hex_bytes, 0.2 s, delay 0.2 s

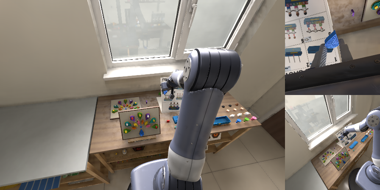R 166 546 594, -10 86 49, -98 1 -22, 31. Base. Camera 785, 0 71 71, 100 0 0

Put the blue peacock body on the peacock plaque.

7BC93C80B7C7907434C68800800800
